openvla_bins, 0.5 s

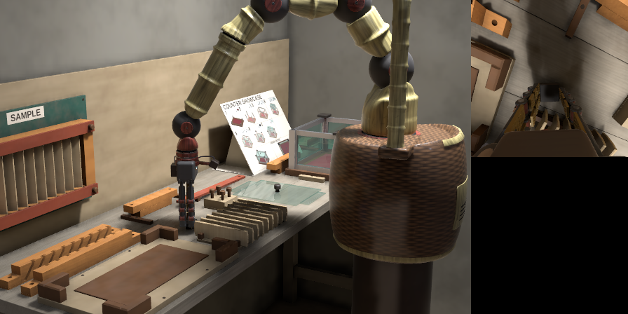R -139 178 1996, 0 97 24, 6 -24 97, 43. Base. Camera 1556, -1 -97 -25

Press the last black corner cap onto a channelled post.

138 74 131 128 128 128 65 128 128 128
